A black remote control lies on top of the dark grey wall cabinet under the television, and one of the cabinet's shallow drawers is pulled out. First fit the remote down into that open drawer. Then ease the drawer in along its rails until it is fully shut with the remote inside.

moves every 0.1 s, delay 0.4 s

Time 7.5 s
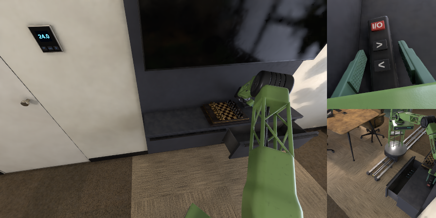C542 R704688471572566522529500404062e621576373

hold
hold
hold
hold
R500488500
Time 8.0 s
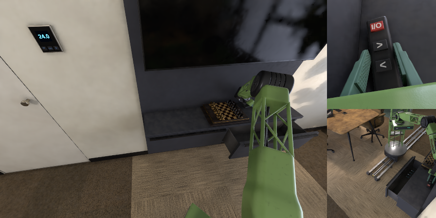C542 R704688471572566522529500404043e621575373

R500475499
R502465494502500499500
R506466487502501498500
R512475474501502498500
R517487462500503499500
R520497455499504500500
R521501452499504500500
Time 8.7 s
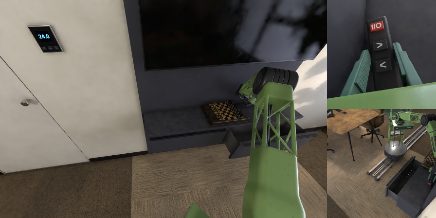C542 R704680470572565523529501404043e621569371

R521502450499504500500
R521503450499504500500
R521503451500504500500
R521504451500504500500
R521504451500504500500
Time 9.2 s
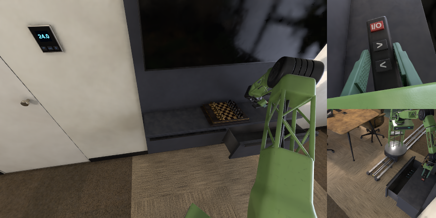C542 R713673450575564519524501403043e626555361

R520506452500504501500
R517515459500503501500
R513524469500503501500
R507527483499502501500
R503524492498501501500
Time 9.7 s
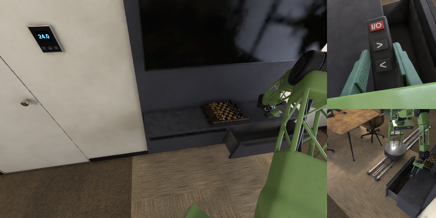C542 R724675423576563514518501402043e635547351

R501514498499500501500
hold
R500499500
hold
R500502500
